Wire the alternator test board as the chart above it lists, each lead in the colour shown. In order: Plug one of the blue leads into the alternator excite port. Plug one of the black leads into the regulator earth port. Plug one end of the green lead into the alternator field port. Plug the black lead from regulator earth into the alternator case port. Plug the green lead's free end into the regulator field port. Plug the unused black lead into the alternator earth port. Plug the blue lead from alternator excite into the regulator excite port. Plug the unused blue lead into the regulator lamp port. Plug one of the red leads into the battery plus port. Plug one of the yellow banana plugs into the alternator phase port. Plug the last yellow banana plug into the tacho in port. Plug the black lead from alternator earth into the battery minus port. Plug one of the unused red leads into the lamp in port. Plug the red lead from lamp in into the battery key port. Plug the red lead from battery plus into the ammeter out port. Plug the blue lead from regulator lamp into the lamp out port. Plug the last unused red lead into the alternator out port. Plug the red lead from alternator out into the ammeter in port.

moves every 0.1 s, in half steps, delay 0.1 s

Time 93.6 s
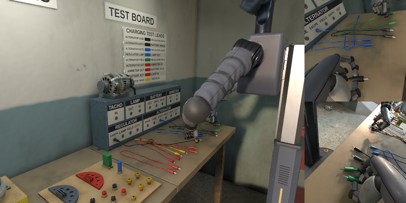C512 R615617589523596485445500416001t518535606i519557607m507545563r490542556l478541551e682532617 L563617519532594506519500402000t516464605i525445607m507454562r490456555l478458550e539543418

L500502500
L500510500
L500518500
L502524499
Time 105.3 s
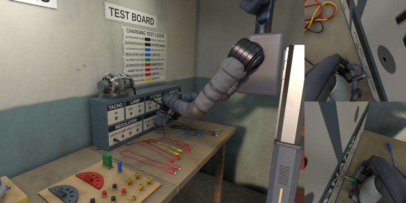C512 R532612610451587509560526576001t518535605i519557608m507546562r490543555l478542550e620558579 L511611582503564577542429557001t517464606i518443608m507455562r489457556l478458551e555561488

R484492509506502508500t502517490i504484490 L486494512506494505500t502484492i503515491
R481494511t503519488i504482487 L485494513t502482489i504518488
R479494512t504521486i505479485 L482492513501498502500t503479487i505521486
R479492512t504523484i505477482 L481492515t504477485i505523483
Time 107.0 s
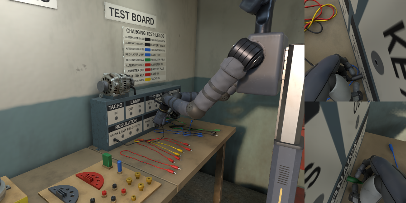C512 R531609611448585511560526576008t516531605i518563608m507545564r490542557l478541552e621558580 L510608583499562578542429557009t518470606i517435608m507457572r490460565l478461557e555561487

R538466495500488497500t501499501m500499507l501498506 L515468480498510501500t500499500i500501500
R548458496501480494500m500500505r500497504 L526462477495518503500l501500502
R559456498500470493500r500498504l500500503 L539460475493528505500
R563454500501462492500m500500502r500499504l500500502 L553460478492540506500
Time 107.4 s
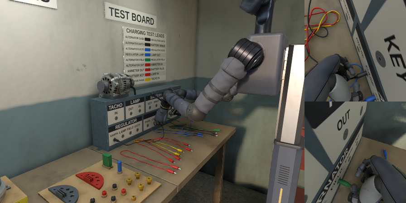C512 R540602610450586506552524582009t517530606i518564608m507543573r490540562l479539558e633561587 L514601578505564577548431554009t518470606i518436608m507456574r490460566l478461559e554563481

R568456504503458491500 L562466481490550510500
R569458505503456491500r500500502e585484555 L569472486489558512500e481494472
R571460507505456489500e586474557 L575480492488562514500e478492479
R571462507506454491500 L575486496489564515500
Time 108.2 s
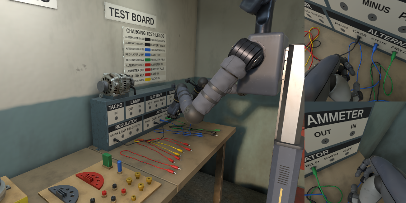C512 R571584611465593485494514599009t517530606i518564608m507543574r490540566l479539559e670549608 L546594573544579543587451502009t518470606i518436608m507456574r490460566l479461559e549562474

R573464510508456494500 L578504507500562517500e488490504
R571464511508456494500 L577506510503562518500
R570464510508456494500 L577510510504562517500
R572464509509456496500 L577512510506562515500
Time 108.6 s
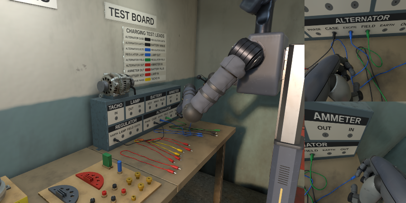C512 R587577613476595481462508592009t517530606i518564608m507543574r490540566l479539559e690532614 L563595574548585522584463461009t518470606i518436608m507456574r490460566l479461559e547560475

R572464509509456499500 L577514510509562516500
R572464509509458499500 L577514512510562515500
R566466508509460499500 L577518512512560514500e497492517
R558468506509462499500 L576520511514560512500
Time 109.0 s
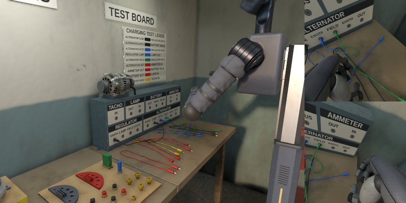C512 R603569615483597482435503576009t517530606i518564608m507543574r490540566l479539559e707503615 L579598576544590506561475425009t518470606i518436608m507456574r490460566l479461559e547559478

R546472507507470500500 L574524512512562511500
R535478505504478499500 L572526513514562510500
R526486502502488499500 L571528511517560507500
R516492501500496500500e508472490 L566530510518558505500
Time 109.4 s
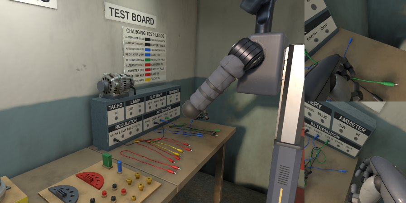C512 R612564616488598484421500561009t517530606i518564608m507543574r490540566l479539559e710481612 L595604578537593496522487403009t518470606i518436608m507456574r490460566l479461559e548558484

R507496500 L555530508515552504500
L546530507514544502500
L535526505510532500500
L526522502507522500500
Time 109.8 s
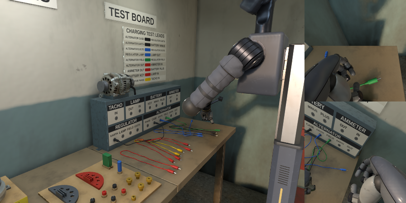C512 R613563616488598483421500561009t517530606i518564608m507543574r490540566l479539559e711480611 L607611580532595494486498401009t518470606i518436608m507456574r490460566l479461559e549556489

L514518500
L509512499502504499500
hold
hold
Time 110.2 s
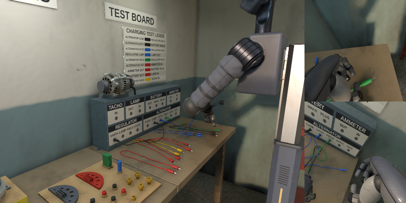C512 R613563616488598483421500561009t517530606i518564608m507543574r490540566l479539559e711480611 L610614580532595494479501402009t518470606i518436608m507456574r490460566l479461559e550557490

hold
L503510498
L508522497e507504503
L511530495498498501500e509506503
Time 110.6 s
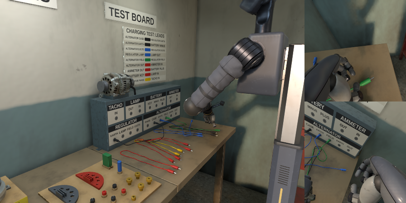C512 R613563616488598483421500561009t517530606i518564608m507543574r490540566l479539559e711480611 L611616579532594494479501402009t518470606i518436608m507456574r490460566l479461559e551557490

L509530496e513510501
L511530495
L508526497
L506518498
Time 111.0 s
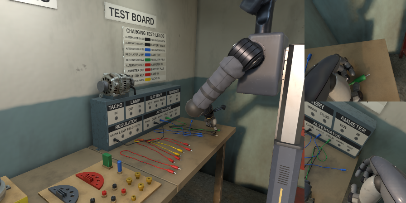C512 R613563616488598483421500561009t517530606i518564608m507543574r490540566l479539559e711480611 L613623579532595493480500402009t518470606i518436608m507456574r490460566l479461559e554559490

L504512499
hold
hold
Lt500497500i501504500
Lt500496500i501505500
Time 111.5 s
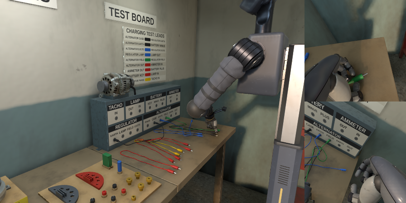C512 R613563616488598484421500561009t517530606i518564608m507543574r490540566l479539559e711480611 L613624579532595493480500402008t518469606i518436608m507456574r490460566l479461559e555560490

Li501505500
Li500505500
Lt499500500i499500500
Lt501492496i502509495m500500498r500500499l500500499
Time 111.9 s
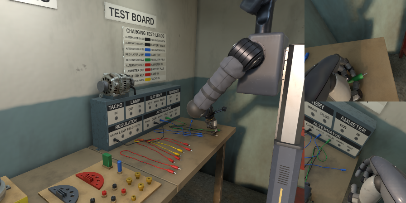C512 R613563616487598483421500561009t517530606i518564608m507543574r490540566l479539559e711480611 L613624579532595493480500402003t518466606i518441608m507456575r490460566l479461559e555560490

Lt502482489i504517488m500500497r500500497l500500497
Lt503479486i504520485m500500497
Lt502484491i503516490m500500497r500500497l501499497
Lt502486493i503514493m500500497r500500497
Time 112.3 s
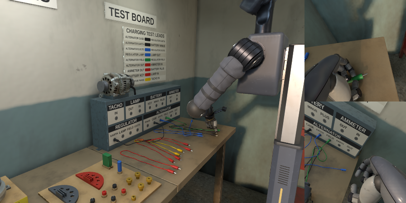C512 R613563616488598483421500561009t517530606i518564608m507543574r490540566l479539559e711480611 L613624578532595493480500402000t518464605i519443606m507456571r490460563l478460557e555560490

Lt501489495i502512495m500500497l501499498
Lm500500497r500500497l500500498
Li502512493m500500497l500500498
Lm500500497r500499497l500500498
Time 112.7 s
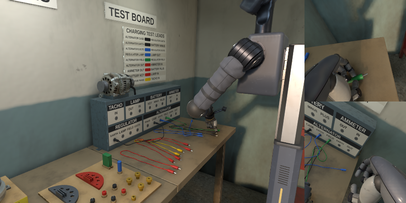C512 R613563616488598483421500561009t517530606i518564608m507543574r490540566l479539559e711480611 L613624579532595493480500402000t518464606i519443608m507456567r490460560l479459554e555560490

hold
L500494500t503487493i495511493m500500497r500499498l500499498
L500488500t505484491i495513492r500499498
L500480500t505488493i497511493m500499498
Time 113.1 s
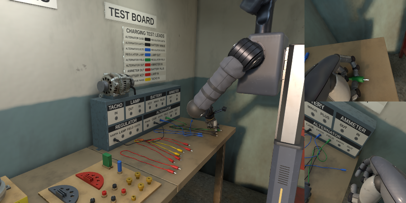C512 R613563616487598483421500561009t517530606i518564608m507543574r490540566l479539559e711480611 L613623578532595493480500402000t516464606i521444607m507456564r490459557l478459551e555560490

L500476500i502511493r500499499
L500472500t502488493r500499499
L500472500
L500484500
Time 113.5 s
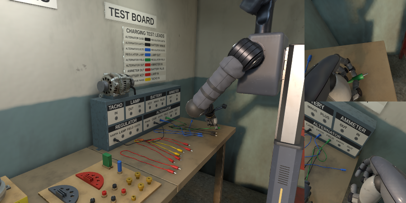C512 R613563616488598483421500561009t517530606i518564608m507543574r490540566l479539559e711480611 L613618579532595493480500402000t518464606i521443608m507455563r490457556l478458551e553559490

hold
hold
hold
R498502497500494500500t500499500i499501500 L496496498500496500500
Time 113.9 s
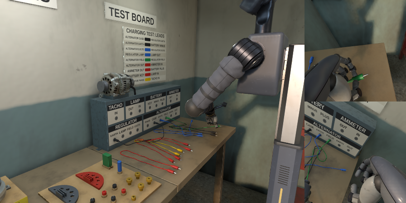C512 R613563616488598483421500561009t517530606i518564608m507543574r490540566l479539559e711480611 L613617579532595493480500402000t518464606i521443608m507455563r490457555l478458551e553558490

R496508491500488500500 L489492495500490500500
R495514482500480500500i500501500 L480486489497484500500
R491520472498472501500 L469480483497476500500t503489494i500512492
R485526461498460501500 L455476478497464500500
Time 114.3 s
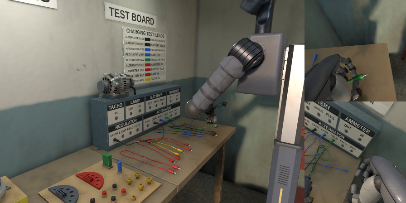C512 R613565614489598482414500552010t517529606i517565608m507543574r490540566l479539559e710483612 L610614577532595495489499401000t518464606i521443608m507455563r490457555l478458551e552560485

R481532452498454501500 L442478472496456498500
R479536446498452501500 L429476464494452499500t502486492i503513491
R480538443500450500500 L420478458494448499500t502483490i504516489e491510431
R479538442500450500500 L414480453496446498500t501480488i504518487e491508428
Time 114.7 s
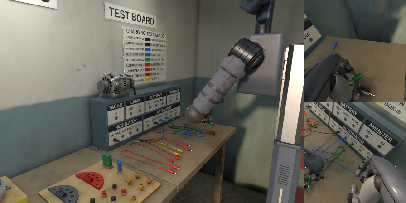C512 R609573603496597478402500521010t517529606i518565608m507543574r490540566l479539559e709499614 L597609571533594503522496402000t520465605i519443607m507455563r490457555l478458551e550564470

R478538440498450501500 L410482451495446496500t502478486i505520485e496506427
R478540440498448501500 L407486450495446496500t502476484i505522483e499506432
R479540442500448500500 L407488450497446495500t503475483i506523482e501502438
R479542442499450498500 L408492452497446495500e502502443
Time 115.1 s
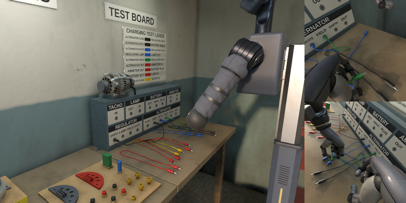C512 R605581590504597477401500483010t517529606i518565608m507543574r490540566l479539559e703522613 L577606561533593514558492419000t520464605i519443607m507455563r490457555l478458551e550565455

R480542443497450500500 L408494452497444495500t503476483e505500451
R480542443497450500500 L408496452498444497500e504498456
R482542442500450500500 L406496453498446497500
R483546444500450500500 L406498453499446496500t502478485i506522483
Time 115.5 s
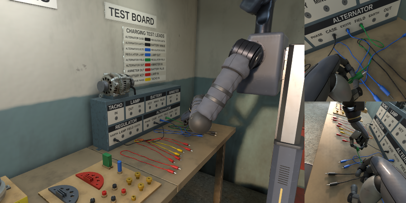C512 R601590578513597478414500448010t517529606i518565608m507543574r490540566l479539559e690539610 L557604551528593525586488450000t520463605i519443607m507455563r490457555l478458551e550564445

R484548445499450498500 L406498453499446496500t501480487i505520485
R485548447499452498500 L408500455499446496500t501484491i504517489m500500499r499499500
R487550450499452498500 L407502458499446496500t501485491i504516489e500496486
R491552455499454498500 L405504459501446494500t500489494i503512492r500499499l500499499
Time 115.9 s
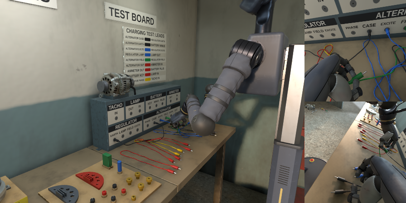C512 R598601566521596484439500421010t517529606i518565608m507543574r490540566l479539559e675549607 L537604542519592535598484487000t520464605i519443607m507455562r490457556l478458551e551564440

R493550461500458500500 L404506460501446494500t500490495i503512493
R497544471500466500500 L405508461502446496500
R499536481500474500500 L404508464502444496500m500500501r500500501l501500501
R503526491500486500500 L404510467502444496500e493502522
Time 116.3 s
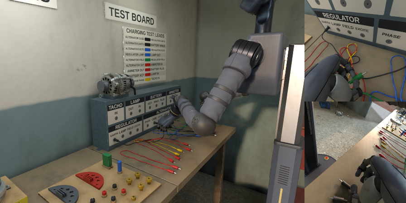C512 R596611559525596490464500407010t517529606i518565608m507543574r490540566l479539559e665555603 L515605533507591542594480527000t520465606i518443607m507455562r490456555l478457550e552564441

R502516496 L405512471503446498500t500487493i503513492e487500531
R502508499500500500500 L406514478503448498500t500489494i503511493e489500540
L410516482503450498500t500487494i503513492e488498550
L418518491503456498500
